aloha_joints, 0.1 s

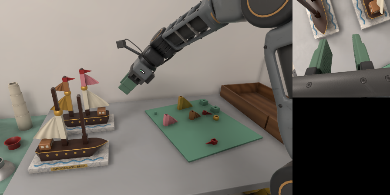R joints -19 19 97 48 51 92, 513 271 1004, 13 66 -74, 98 -19 0, 38. Torso joints 412. Base. Camera -105 317 1240, 89 -17 -41, -19 -98 0
[-0.331, 0.332, 1.700, 0.845, 0.892, 1.614, 0.40, 0.412, 0.000, 0.000, 0.000]

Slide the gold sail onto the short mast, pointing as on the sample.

[-0.217, 0.380, 1.668, 0.873, 0.911, 1.556, 0.40, 0.412, 0.000, 0.000, 0.000]
